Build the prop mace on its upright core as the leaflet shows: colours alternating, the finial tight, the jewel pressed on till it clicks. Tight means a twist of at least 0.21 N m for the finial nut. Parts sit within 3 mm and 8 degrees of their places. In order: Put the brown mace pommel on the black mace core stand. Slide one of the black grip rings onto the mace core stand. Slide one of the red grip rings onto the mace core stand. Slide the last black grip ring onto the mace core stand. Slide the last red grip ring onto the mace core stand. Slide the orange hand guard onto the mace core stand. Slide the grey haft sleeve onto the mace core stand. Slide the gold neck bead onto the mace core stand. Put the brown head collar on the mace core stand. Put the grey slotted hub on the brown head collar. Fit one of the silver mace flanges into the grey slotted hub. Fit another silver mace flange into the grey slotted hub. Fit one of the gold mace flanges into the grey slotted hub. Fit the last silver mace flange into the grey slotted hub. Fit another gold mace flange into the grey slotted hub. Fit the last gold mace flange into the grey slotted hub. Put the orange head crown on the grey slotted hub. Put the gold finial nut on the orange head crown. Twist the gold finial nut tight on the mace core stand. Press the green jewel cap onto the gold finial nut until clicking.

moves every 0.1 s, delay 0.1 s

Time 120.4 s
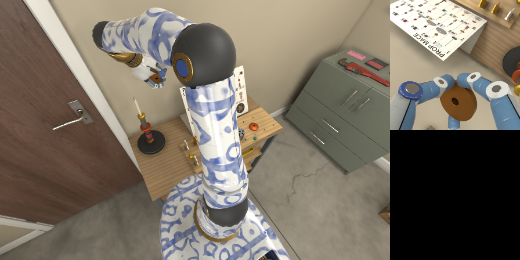C554 R462611387533585541419548467039t500490647i511505648m447529647e502539311 E471554

R443516477500493500500
R445516480500492501500
R456513492500490501500
R472509506500490501500
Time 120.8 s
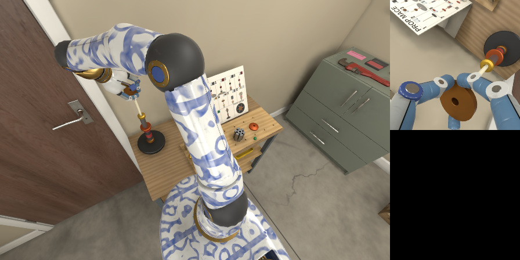C554 R438617378529585545423548459039t500490647i511505648m447529647e491544315 E471554

R492502515500492501500
R507497517500495500500
R510496512
hold
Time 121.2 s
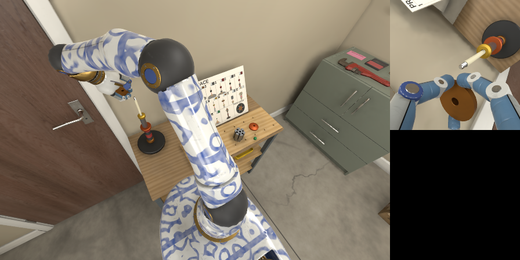C554 R432619382524585547428548450039t500490647i511505648m447529647e488547318 E471554

hold
hold
R508500496501500498500
R515501493501500495500
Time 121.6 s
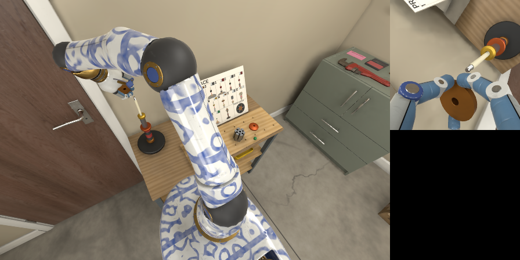C554 R433618383524585547428548450039t500490647i511505648m447529647e489547318 E471554

R518502491500500493500
R517505492500500493500
R510508495
R504509498
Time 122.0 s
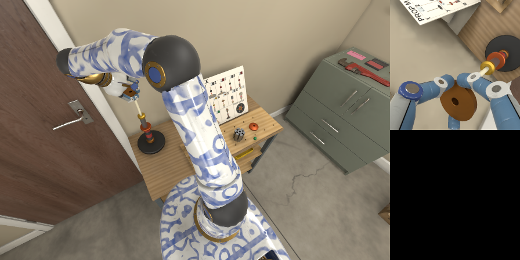C554 R440620380531582548432555450039t500490647i511505648m447529647e491545315 E471554

R501510499
R500510500
R501509501500494500500
R502507502500488500500
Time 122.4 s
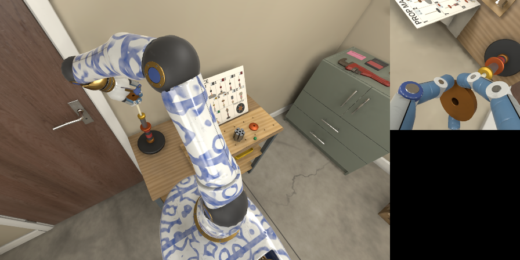C554 R441624379531582549433555451039t500490647i511505648m447529647e490545316 E471554

R503505502500486500500e513494498
R502507502500486500500
R501514502500491500500
R500522500
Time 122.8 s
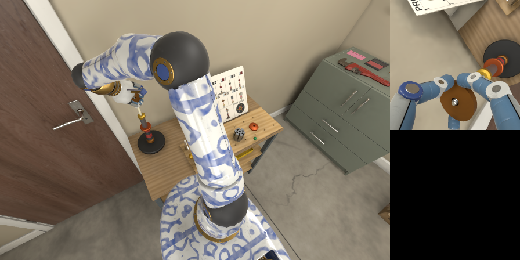C554 R441627381522581554444555439039t500490647i511505648m447529647e495543315 E471554

R499533500
R500540500
R500535500
R500527500
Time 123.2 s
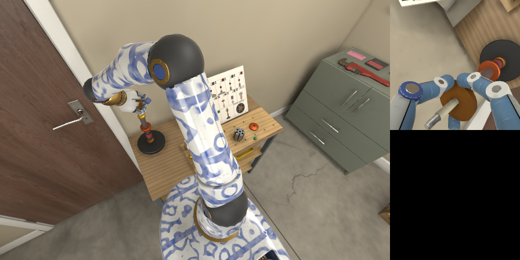C554 R441640381521582554445556437039t500490647i511505648m447529647e491546319 E471554

R500518499
R500512500
hold
R500501500
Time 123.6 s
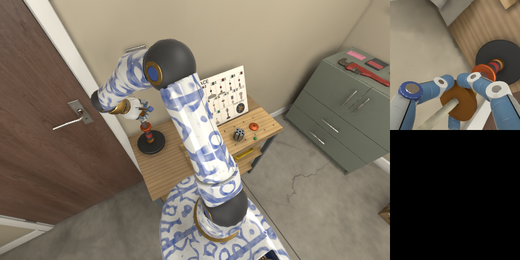C554 R441650381521582554445555437039t500490647i511505648m447529647e488549322 E471554

hold
hold
Rt500495500i496499498m493504500
Ri494499497m491505500
Ri492499496m490506499
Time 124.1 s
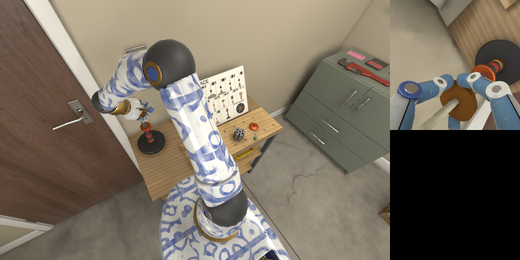C554 R441650381521582554445555437042t500488647i511505648m444531648e488550322 E471554

Rt500498500i491499495m492505499
Ri490500495
Ri490500495m498501500
Ri490501496
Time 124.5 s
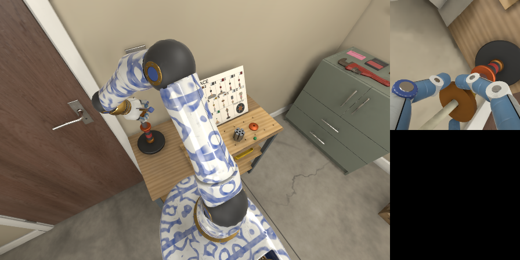C554 R441650381521582554445555437050t500485647i509504646m435536647e488550322 E471554

Ri490502497m501499501
Ri491502498
Ri491502499
Ri492501499
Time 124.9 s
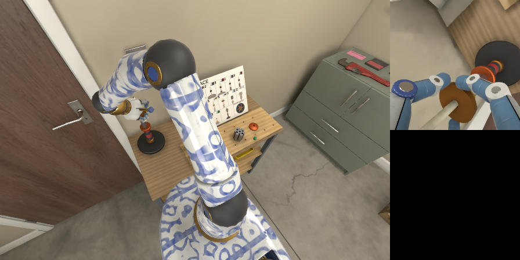C554 R441650381521582554445555437050t500485647i508505647m435536648e488550322 E471554

Ri493500498
Ri494500497
R499499499i497501497
R499496494i500502498
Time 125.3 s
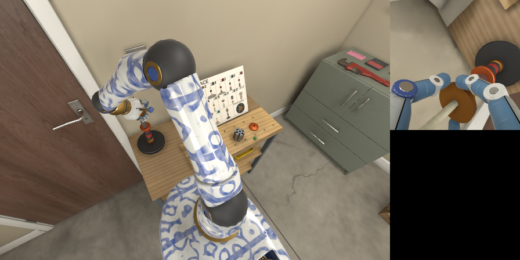C554 R441650381521582554445555437049t500485647i508505648m436535648e488550322 E471554

R498492485i501502498
R494486471i501501498
R496481463500502500500i501499500m500501500
R519481471500510501500m500501499
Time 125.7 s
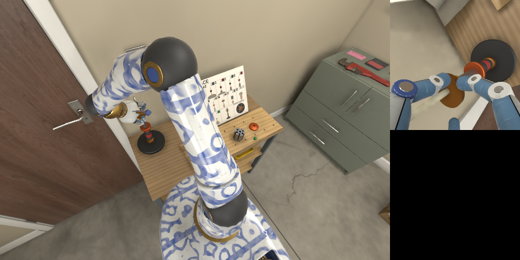C554 R440645372520582554445555437050t500485647i508507645m436535648e489547318 E471554

R544483486499519501500i500498502
R558486497499522501500i500499501m500501499
R563489501499523501500
R565494504500523501500
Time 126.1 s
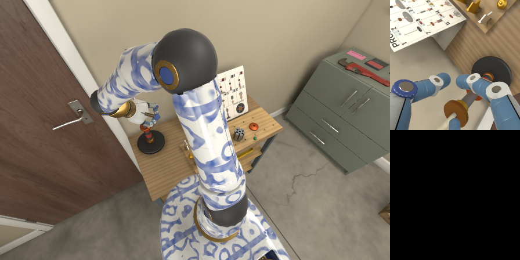C554 R459639366531582548430554453050t500485647i509505647m436537647e497539309 E471554

R564499507500523501500
R562507510500524501500
R561515512500524501500
R559524514501524501500
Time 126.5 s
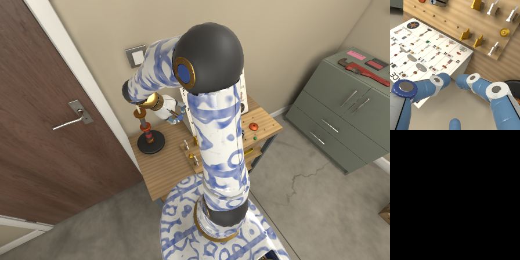C554 R486640370543583535417552480050t500485647i509505647m436537647e505536305 E471554

R555529515501523501500e509510527
R553533516501522501500
R552535516501521501500
R550535516502521501500
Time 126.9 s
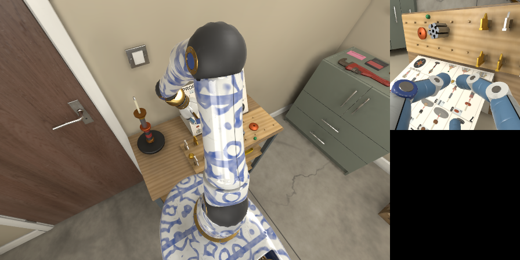C554 R510653376551584519414550510050t500485647i509505647m436537647e508540316 E471554

R550535516502521501500
R551536516502521501500
R551536516502521501500
R551535516502521500500
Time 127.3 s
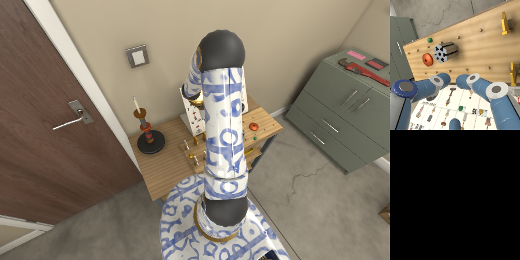C554 R531668383554584504421549537050t500485647i509505647m436537647e512549331 E471554

R551535516503521500500
R549535516503520500500
R545532515502518500500e526534525
R535524511502513500500
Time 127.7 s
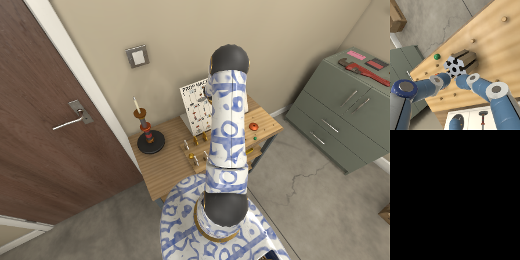C554 R553683389553584489436547561050t500485647i509505647m436537647e520564345 E471554

R523515507502508500500
R510507504502504500500
hold
hold
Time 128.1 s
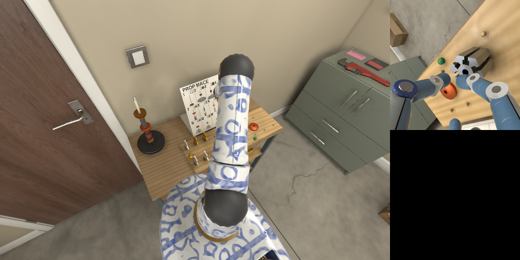C554 R561690392551585485444546569050t500485647i509505647m436537647e527573350 E471554

hold
hold
R497500489
R495502479
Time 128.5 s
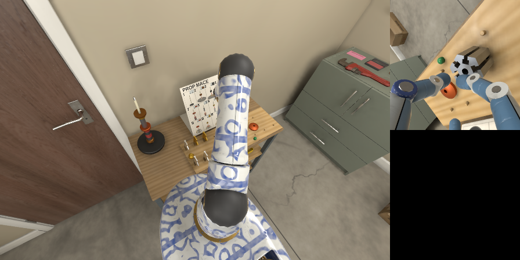C554 R561689392551585485444546569050t500485647i509505647m436537647e527573350 E471554

R494509478
R496518483
R498524491
R499526497
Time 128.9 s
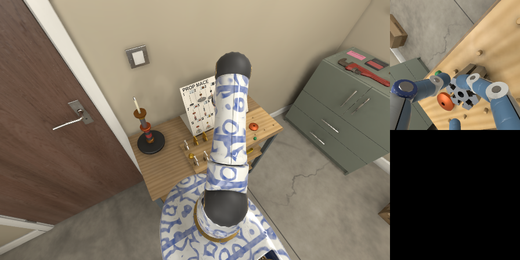C554 R559695383551585485443546569050t500485647i509505647m436537647e525571350 E471554

R500521502
R501513504
R501506504
hold
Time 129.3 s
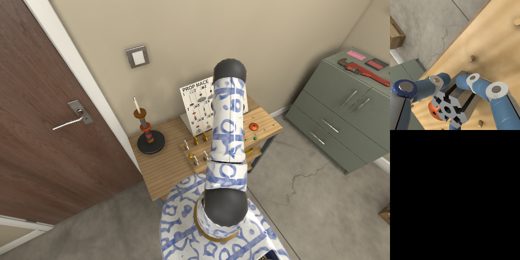C554 R559702384551585485444546569050t500485647i509505647m436537647e524578354 E471554

R500500500
hold
Rt500506500m506496500
Rm515491503
Rm515491503
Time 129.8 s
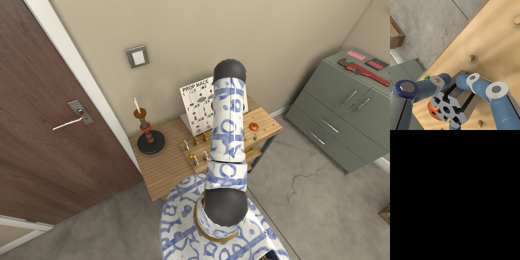C554 R559703384551585485443546569046t500487647i509505647m439535647e524578354 E471554

Rt500501500m513493501
Rm510495500
Ri499500500m511494500
Rt500501499i498501500m514492500
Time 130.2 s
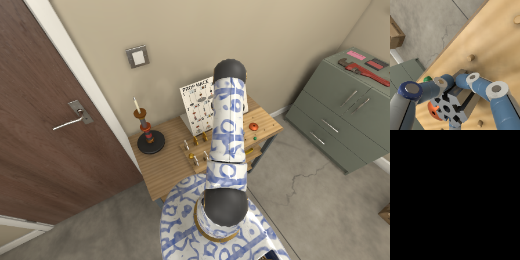C554 R559703384551585485443546569037t500489647i510504647m450530649e524578354 E471554

Rt500502499i497502500m515491500
Rt500503498i495503499
Rt500505498i494503499
Ri493504498
hold
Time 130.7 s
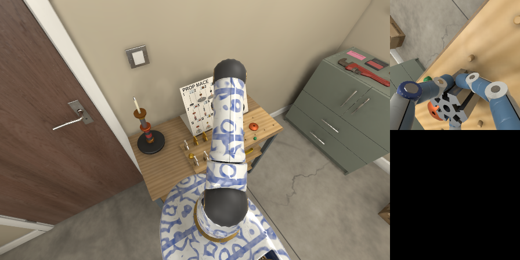C554 R559703384551585485443546569036t500489647i509504647m451529649e524578354 E471554

hold
R500489500
R500475500
R499459500
